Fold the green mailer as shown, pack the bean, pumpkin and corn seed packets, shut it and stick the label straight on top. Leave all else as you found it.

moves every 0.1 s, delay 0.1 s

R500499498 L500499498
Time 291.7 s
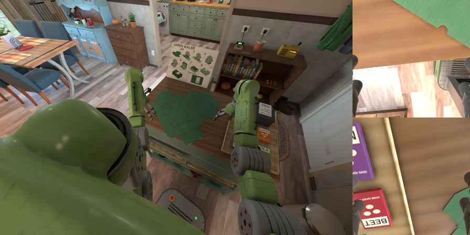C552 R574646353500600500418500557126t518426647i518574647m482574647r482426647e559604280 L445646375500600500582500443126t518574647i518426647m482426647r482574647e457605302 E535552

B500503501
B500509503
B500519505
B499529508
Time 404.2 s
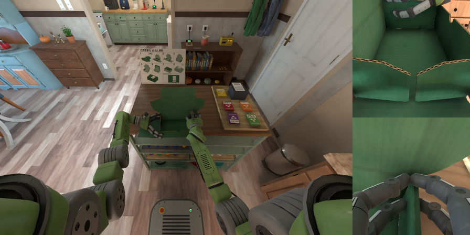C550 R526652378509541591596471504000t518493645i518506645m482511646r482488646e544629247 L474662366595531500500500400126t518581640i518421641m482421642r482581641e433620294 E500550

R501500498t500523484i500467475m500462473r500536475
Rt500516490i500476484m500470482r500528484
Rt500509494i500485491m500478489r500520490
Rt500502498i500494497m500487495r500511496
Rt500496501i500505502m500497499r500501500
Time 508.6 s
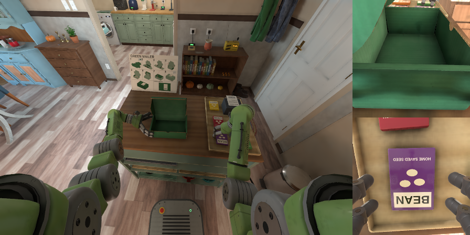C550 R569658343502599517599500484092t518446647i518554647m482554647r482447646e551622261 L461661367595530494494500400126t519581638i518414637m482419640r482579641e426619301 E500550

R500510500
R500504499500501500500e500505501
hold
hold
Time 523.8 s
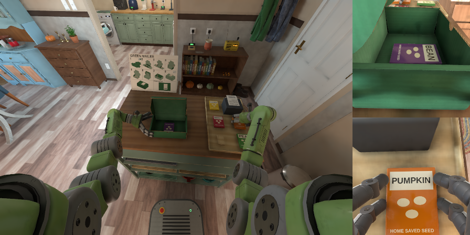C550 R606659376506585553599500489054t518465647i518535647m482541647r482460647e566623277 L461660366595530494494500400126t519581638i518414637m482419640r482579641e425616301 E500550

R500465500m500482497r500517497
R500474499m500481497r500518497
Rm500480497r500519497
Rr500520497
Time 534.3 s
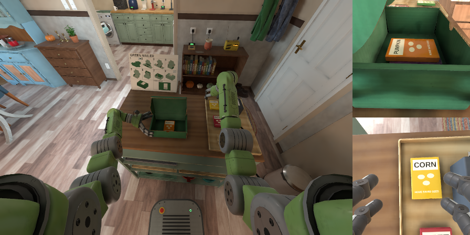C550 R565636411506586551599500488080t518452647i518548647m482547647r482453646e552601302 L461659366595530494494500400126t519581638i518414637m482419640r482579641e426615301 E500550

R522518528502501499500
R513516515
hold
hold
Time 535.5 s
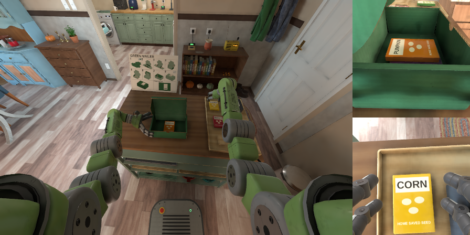C550 R573653421507585552599500487080t518452647i518548647m482547647r482453646e556598311 L461660366595530494494500400126t519581638i518414637m482419640r482579641e425615301 E500550

R500522499
R501515499
R501507499m500501500
hold
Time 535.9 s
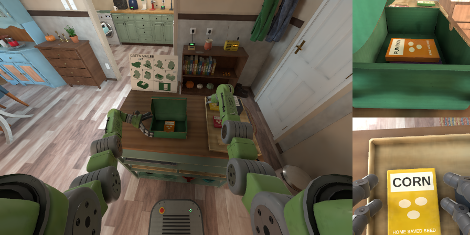C550 R573661421508585553599499487080t518452647i518548647m482547647r482453646e556601311 L461660366595530494494500400126t519581638i518414637m482419640r482579641e426615301 E500550

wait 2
Rt500506500i500495500m500495500r500506500
Rt500511500i500489500m500489500r500511500
R501500499500500501500t500511500i500488500m500488500r500512500
Rt500503500i500493500m500493500r500507500
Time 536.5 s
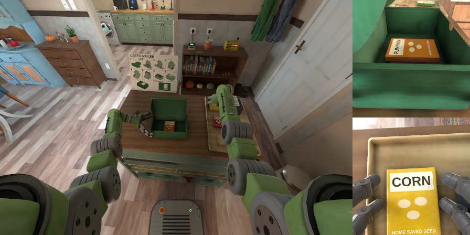C550 R573662421508585553599499487070t518457647i518544647m482544647r482457646e556601311 L461660366595530494494500400126t519581638i518414637m482419640r482579641e426615301 E500550

Rt500512498i500480496m500477496r500523496
Rt500525493i500463488m500458487r500542487
Rt500534488i500454479m500446477r500554477
Rt500492502i500514503m500495500r500505500
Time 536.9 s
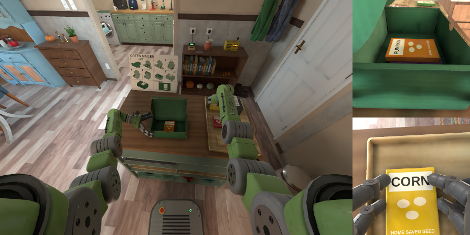C550 R573662421507585553599500487032t518473645i518521643m482540647r482460646e557601311 L461660366595530494494500400126t519581638i518414637m482419640r482579641e425615301 E500550

Rm500494500r500505500
Rr500506500
Rm500491500r500508500
Rm500490499r500510499
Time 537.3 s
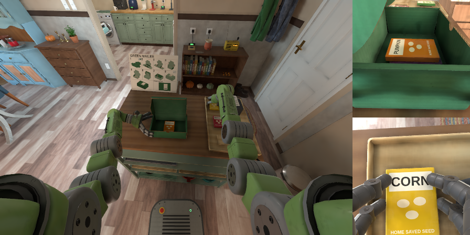C550 R573662421507585553599500487047t518467646i518530646m482541647r482459647e556601311 L461660366595530494494500400126t519581638i518414637m482419640r482579641e425615301 E500550

Rm500489499r500511499
Rm500488499r500512499
Rm500487499r500513499
Rm500486499r500514499
Rm500485498r500515498
Rm500484498r500516498
R500495499m500483498r500517498
R500485499m500482497r500518497
R500473499m500481497r500519497
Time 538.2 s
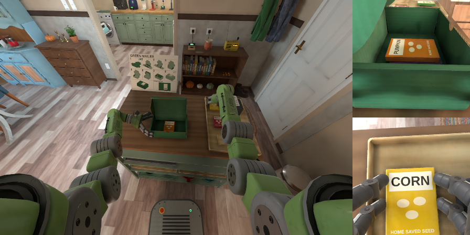C550 R573661421507585553599500487053t518465647i518535646m482540647r482460647e556601311 L461660366595530494494500400126t519581638i518414637m482419640r482579641e425615301 E500550

R500464499m500480497r500520497
R500469499m500479496r500521496
R500483499m500478496r500522496
Rr500523496
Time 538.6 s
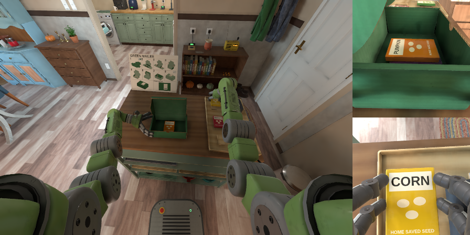C550 R573649421507584553599500487053t518465647i518535646m482540647r482460647e556598311 L461660366595530494494500400126t519581638i518414637m482419640r482579641e425615301 E500550

Rm500477496r500524496
Rm500476495r500525495
R499488497m500475495
R496468493m500474495r500526495
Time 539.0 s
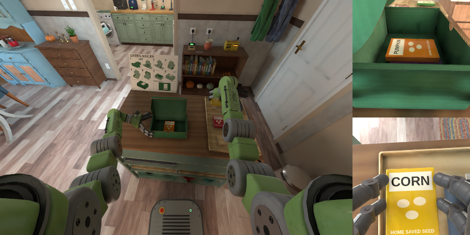C550 R573648421507585553599500487053t518465647i518535646m482540647r482460647e556597311 L461660366595530494494500400126t519581638i518414637m482419640r482579641e425615301 E500550

R487462483500499500500m500473494r500527494
R476476468r500528494
R469493457499499500500m500472494r500529494
R466500453499499500500m500471493r500530493
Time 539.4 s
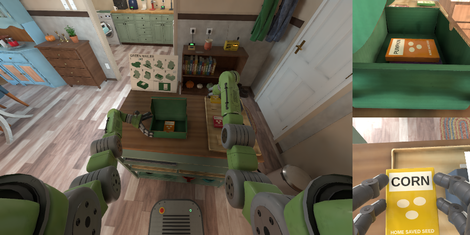C550 R566637412507584553599500487053t518465647i518535646m482540647r482460647e554598305 L461660366595530494494500400126t519581638i518414637m482419640r482579641e425615301 E500550

R466502454499498500500m500470493
R465503453r500531493
R465502453m500469492r500532492e487519464 Le501500500
R466502453499499501500m500468492r500533492
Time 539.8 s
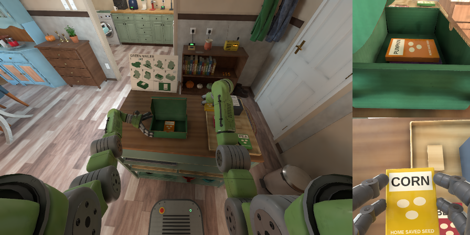C550 R552637393506584554599500489053t518465647i518535646m482540647r482460647e547608288 L461660366595530494494500400126t519581638i518414637m482419640r482579641e425615301 E500550

R466502454499498501500m500467492
R466502454m500467491r500534491
R465502453498498500500m500466491r500535491
R466502454m500465491r500536490
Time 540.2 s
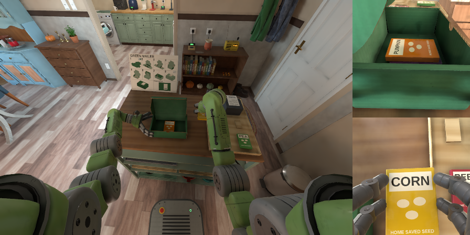C550 R538637375505584554600500491053t518465647i518535646m482539647r482460647e543614272 L461660366595530494494500400126t519581638i518414637m482419640r482579641e425614302 E500550

R464502456499498500500m500465490
R461503459m500464490r500537489
R456503468m500463490r500538489
R450503482m500462489
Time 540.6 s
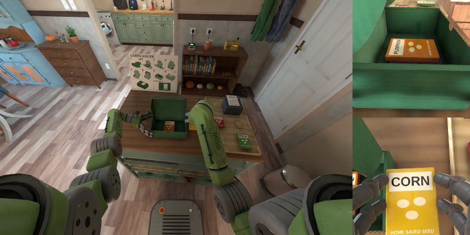C550 R523638358504584554600500493053t518465647i518535646m482539647r482461647e541616258 L461660367595530494494500400126t519581638i518414637m482419640r482579641e425614302 E500550

R445503496r500539488
R444503505m500461489r500540488
R446505512m500460488
R449509519500499501500r500541487
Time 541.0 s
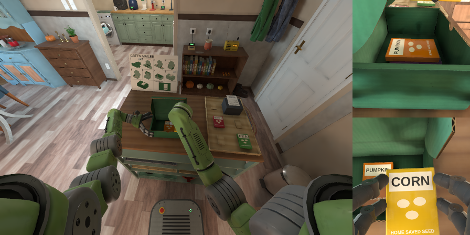C550 R501639357504585553600499493054t518465647i518535646m482539647r482461647e535615260 L461660367595530494494500400126t519581638i518414637m482419640r482579641e426614302 E500550

R459517523m500459487
R473526521r500542487
R487530515m500458487
R496529508
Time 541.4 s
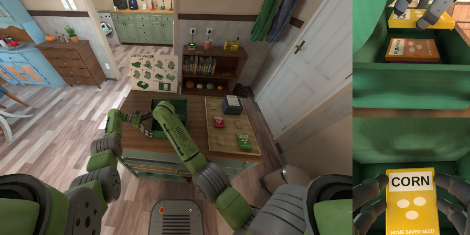C550 R486647366504585552600499493054t518465647i518535646m482539647r482461647e526613270 L461660367595530494494500400126t519581638i518414637m482419640r482579641e426614302 E500550

R501524503
R502522501
R502515500
R501507499
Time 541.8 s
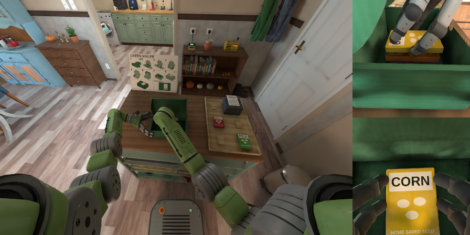C550 R485657367504585553600500494054t518465647i518535646m482539647r482461647e525616271 L461660367595530494494500400126t519581638i518414637m482419640r482579641e426614302 E500550

R501501499
Re498507503
hold
hold
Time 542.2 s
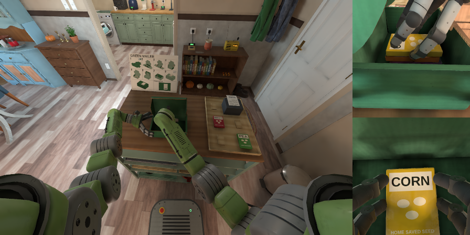C550 R485658367503585553600500494054t518465647i518535646m482539647r482461647e526617271 L461660367595530494494500400126t519581638i518414637m482419640r482579641e426614302 E500550

hold
Rt500493500i500507501m500464490r500536490
Rt500487500i500512500m500470492r500530492
Rt500483500i500517500m500476496r500523496
Rt500487500i500514500m500480497r500520497
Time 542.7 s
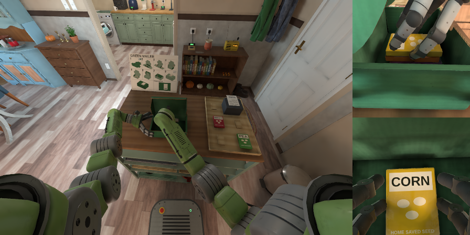C550 R485658367503585553600500494070t518456647i518543647m482540647r482461647e526618271 L461660367595530494494500400126t519581638i518414637m482419640r482579641e426614302 E500550

Rm500482498r500518498
Rm500485499r500515499
Rm500487499r500513499
Rm500490499r500510499
Rm500492500r500508500
Rm500495500r500505500
Rm500497500r500503500
Rm500500499r500500499
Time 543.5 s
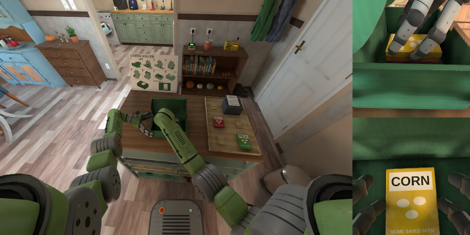C550 R485658367503585553600500494091t518446647i518554647m482542647r482458647e526618271 L461660367595530494494500400126t519581638i518414637m482419640r482579641e426614302 E500550

Rm500502500r500498500
Rm500504500r500496500
Rm500506500r500494500
Rm500509500r500491500
Rm500509499r500491499
hold
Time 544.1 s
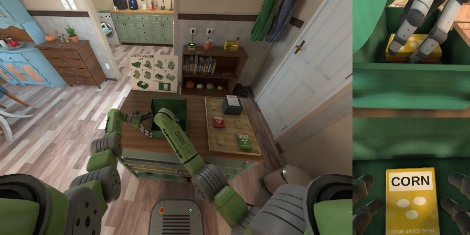C550 R485658367503585553600500494091t518446647i518554647m482549647r482451647e526618271 L461660367595530494494500400126t519581638i518414637m482419640r482579641e426614302 E500550

hold
hold
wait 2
R501492499
R501480498
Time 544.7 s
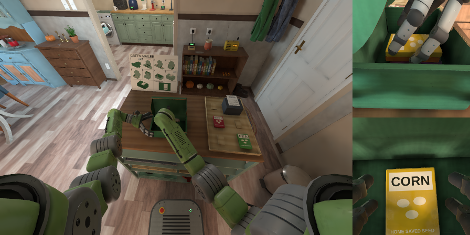C550 R485658367503585553600500494091t518446647i518554647m482554647r482446647e526618271 L461660367595530494494500400126t519581638i518414637m482419640r482579641e426614302 E500550

R501469495e498494502 Le501500499
R502464489
R506465482
R513470473
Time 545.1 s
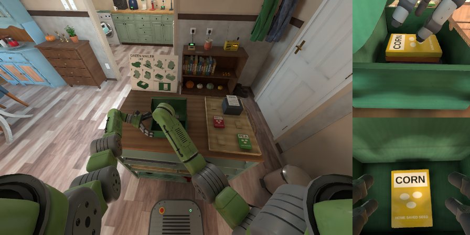C550 R485645364503584553600500494092t518446647i518554647m482554646r482446647e526616270 L461660366595530494494500400126t519581638i518414637m482419640r482579641e426614302 E500550

R515480475
R509490486
hold
hold
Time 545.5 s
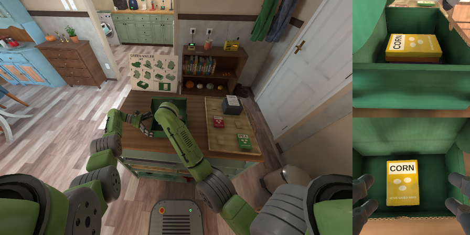C550 R489638357503584553600501494092t518446647i518554647m482554646r482446647e529614265 L461660367595530494494500400126t519581638i518414637m482419640r482579641e425614302 E500550

hold
R501500499
hold
R501501499
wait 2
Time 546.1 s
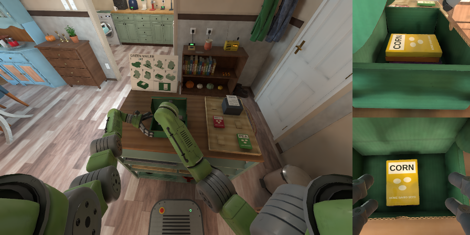C550 R489639357503585553600500494092t518446647i518554647m482554646r482446647e529614265 L461660367595530494494500400126t519581638i518414637m482419640r482579641e426614302 E500550

hold
R524496496498500500500t500509500i500495500m500494500r500506500
R546493493496500500500t500515500i500490500m500488500r500511500
R558491492495500501500i500489500m500488500r500512500
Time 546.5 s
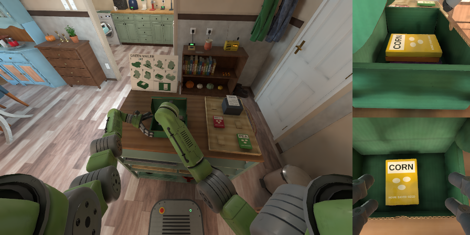C550 R492638356503585552600500494089t518448647i518553647m482553646r482447647e530614264 L461660367595530494494500400126t519581638i518414637m482419641r482579641e426614302 E500550

R558491493495499501500t500506500i500489500m500488500r500512500
R555489497496497504500i500489500m500488500r500512500
R549487501498495507500t500501500i500488500m500488500r500512500
R535486507501492511500t500506500i500488500m500490500r500510500
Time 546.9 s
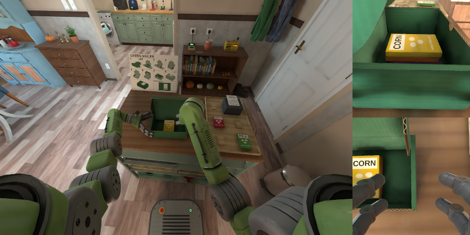C550 R514635354499588547600503496064t518460647i518540647m482538647r482462647e539613259 L461660367595530494494500400126t519581638i518414637m482419640r482579641e425614302 E500550

R520486512504490514500t500511500i500495500m500495500r500505500
R510486515505490516500t500507500m500499500r500501500
R505486515506490516500t500509498i500485496m500485497r500515497
R503487515506489516500t500502500i500497500m500498500r500502500
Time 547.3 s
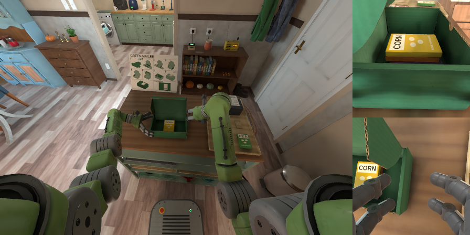C550 R524629358477584549597521509046t518469647i518531647m482530647r482470647e544613260 L461660367595530494494500400126t519581638i518414637m482419640r482579641e425614302 E500550

R502488515506489516500t500511498i500486497m500487497r500513497
R502488516506490516500t500500501i500505501m500506501r500495501
R501488516506490517500r500495501
R501488515506489517500
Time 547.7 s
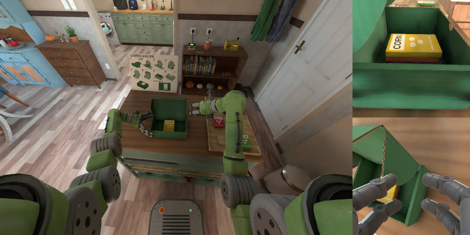C550 R524624365452572550588541526028t518477646i518521645m482520645r482479645e548612264 L461660367595530494494500400126t519581638i518414637m482419640r482579641e425614302 E500550

R502488515506489516500t500498500
R502488516506490516500
R501488516506490516500
R501488516507489517500
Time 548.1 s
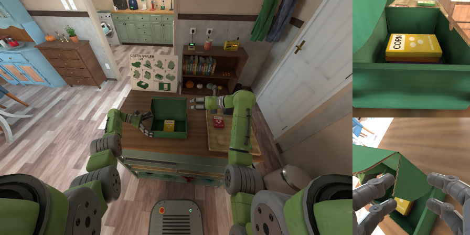C550 R523618371430555546571556542039t518472647i518528646m482528646r482472647e552612272 L461660367595530494494500400126t519581638i518414637m482419640r482579641e425614302 E500550

R501488516507489517500
R501489516506490516500
R500489516506490516500
R500489516506490516500
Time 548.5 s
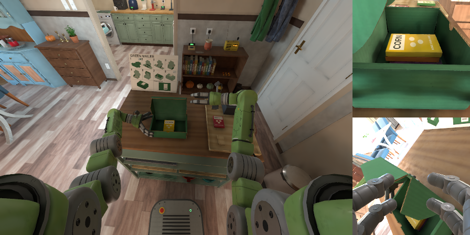C550 R523613378413533537549566557040t518472647i518528646m482528646r482472647e557610282 L461660366595530494494500400126t519581638i518414637m482419640r482579641e425614302 E500550

R499488517506490516500
R492489516506490516500
R482490515505491515500
R465495509503494509500
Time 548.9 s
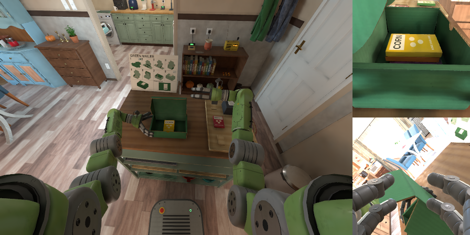C550 R521607384404509525524569568040t518472647i518528646m482528646r482472647e561606294 L461660366595530494494500400126t519581638i518414637m482419640r482579641e425614302 E500550

R454499504
R465501499
R486500499500501500500
hold
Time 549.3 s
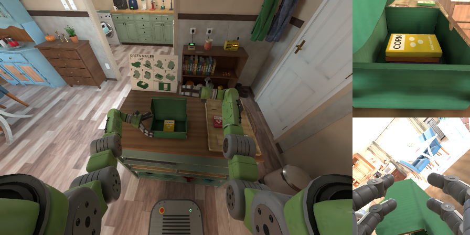C550 R507606387402500519514569571040t518472647i518528646m482528646r482472647e556606298 L461660366595530494494500400126t519581638i518414637m482419640r482579641e426614301 E500550

hold
R500505487506498499500
R497510475512496498500
R496512471516495498500
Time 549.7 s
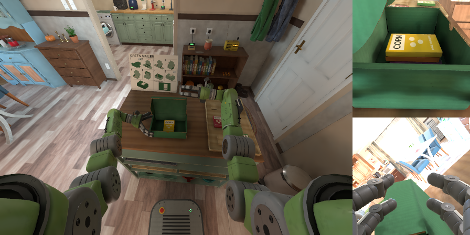C550 R506607385402500519514567573040t518472647i518528646m482528646r482472647e555607297 L461660366595530494494500400126t519581638i518414637m482419641r482579641e425614301 E500550

R496508475518495498500
R496507479519494498500
R496506480520494498500
R496506481520495497500
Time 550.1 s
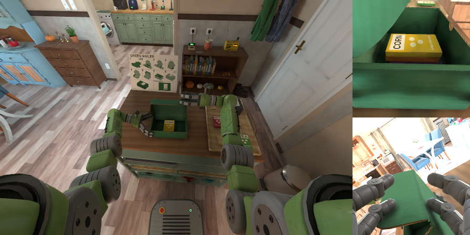C550 R505611375401500513511547588040t518472647i518528646m482528646r482471647e554613291 L461660366595530494494500400126t519581638i518414637m482419640r482579641e425614302 E500550

R496506482520496496500r500501500
R496507482520497495500
R497508482520497495500
R497509483519498495500
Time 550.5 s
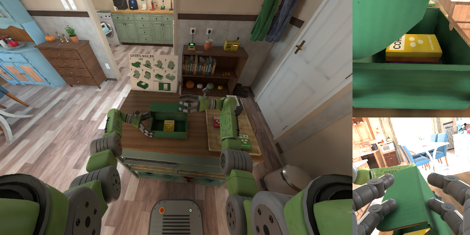C550 R503613368400502508508519598040t518472647i518528646m482529646r482472647e553617287 L461660366595530494494500400126t519581638i518414637m482419640r482579641e425614302 E500550

R498510484519498495500
R498511485520499494500m500499500
R498512485520500494500
R498514486519501493500
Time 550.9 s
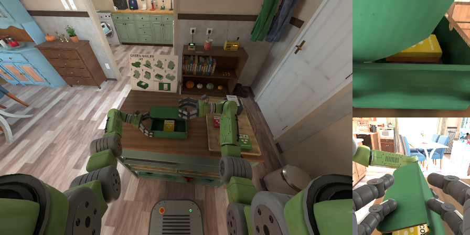C550 R502617361401508507506491599040t518472647i518528646m482529646r482472647e552621281 L461660366595530494494500400126t519581638i518414637m482419640r482579641e425614302 E500550

R498517487518501492500
R498520488518502491500m500498501
R498523489517504489500
R497525490512506486500m500499500
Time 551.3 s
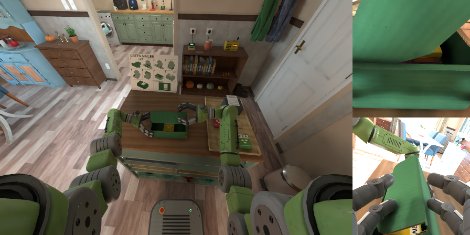C550 R501624356402517512506465593040t518472647i518528646m482528647r482472647e551625273 L461660367595530494494500400126t519581638i518414637m482419640r482579641e425614302 E500550

R497526491509507485500
R497527489510507487500m500501499
R498527485510505490500
R498518487501503494500
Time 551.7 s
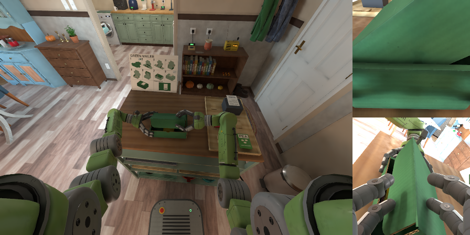C550 R500635352409532525505449586040t518472647i518528646m482528647r482471647e548630262 L461660367595530494494500400126t519581638i518414637m482419640r482579641e425614302 E500550

R498507492490502498500m500499500r500502500
R498501495483501499500
R498502493480500499500m500494500
R497503494480500499500
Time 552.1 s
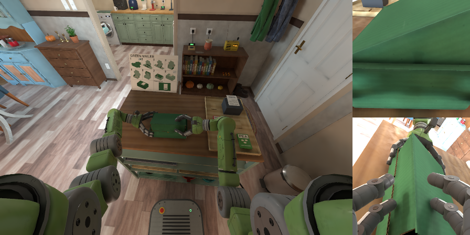C550 R499639349411539525505456590040t518472647i518528646m482533647r482472647e547630258 L461660367595530494494500400126t519581638i518414637m482419640r482579641e425614302 E500550

R497505494481501499500m500492499
R497506495481501498500m500492499
R498507496482501498500
R498511496484500498500m500494499
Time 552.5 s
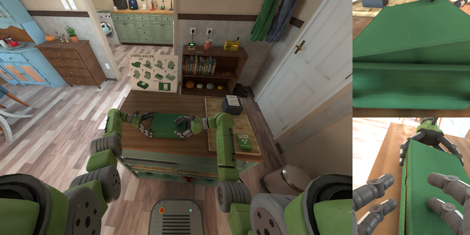C550 R498641346412546514506482598040t518472647i518528646m482529647r482472647e547627262 L461660367595530494494500400126t519581638i518414637m482419640r482579641e425614302 E500550

R499514497487500498500
R499510498492500498500m500496499
hold
Rm500499500
